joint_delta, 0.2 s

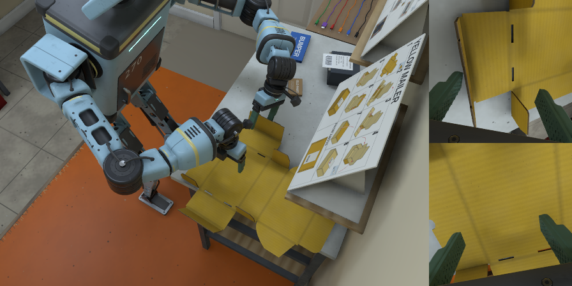R joints 99 31 -90 96 80 -86 -16, 492 -129 904, 1 0 -100, 99 -13 1, 90. L joints 91 25 -75 83 90 -79 32, 527 53 926, -8 -38 -92, -35 -85 39, 88. Torso joints 460. Base. Camera 781 -650 1951, -29 45 -84, 87 48 -4

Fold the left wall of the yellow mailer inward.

R513557497604510488546500 L519463485483493478369499 B500500500
